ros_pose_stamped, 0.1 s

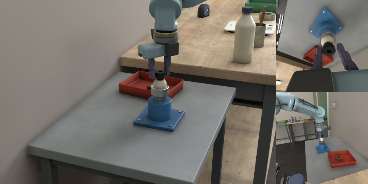R 598 187 150, 0 -1 -100, 63 77 -1, 37. Camera 262 1191 555, 35 -84 -41, -92 -38 -1
pose: {position: {x: 0.5985, y: 0.1866, z: 0.1497}, orientation: {x: 0.336, y: 0.942, z: -0.004, w: 0.002}}
gripper: {position: 0.0366}

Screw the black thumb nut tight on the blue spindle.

pose: {position: {x: 0.6036, y: 0.1849, z: 0.1497}, orientation: {x: 0.172, y: 0.985, z: -0.004, w: 0.003}}
